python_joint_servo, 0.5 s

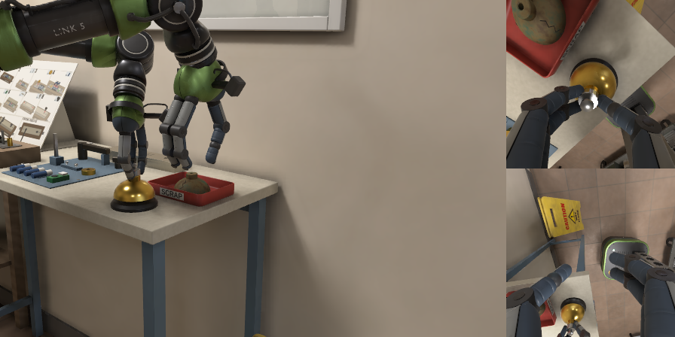R joints 27 -3 110 20 -77 146, 455 -372 1037, -7 0 -100, -99 -14 7, 50, tips 0 -34 145, 12 33 146, -12 33 147. L joints -35 27 57 32 -92 76, 494 -116 957, 9 8 -99, -73 -67 -12, 16, tips 0 16 144, 12 -17 146, -12 -16 146. Torso joints 836. Base. Camera 12 -927 1196, 70 68 -24, 70 -71 4
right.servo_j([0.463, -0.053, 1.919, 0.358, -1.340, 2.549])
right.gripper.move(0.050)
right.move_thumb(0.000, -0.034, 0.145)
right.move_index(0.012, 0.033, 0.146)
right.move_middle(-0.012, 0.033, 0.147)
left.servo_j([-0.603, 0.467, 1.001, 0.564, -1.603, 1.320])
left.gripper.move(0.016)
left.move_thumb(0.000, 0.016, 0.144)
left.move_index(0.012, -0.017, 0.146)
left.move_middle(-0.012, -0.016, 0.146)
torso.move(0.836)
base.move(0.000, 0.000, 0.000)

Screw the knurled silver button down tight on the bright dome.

right.servo_j([0.463, -0.051, 1.917, 0.357, -1.341, 2.550])
left.servo_j([-0.651, 0.611, 0.748, 0.197, -1.912, 0.353])
left.gripper.move(0.000)
left.move_thumb(0.000, -0.012, 0.128)
left.move_index(0.012, 0.010, 0.134)
left.move_middle(-0.012, 0.008, 0.135)
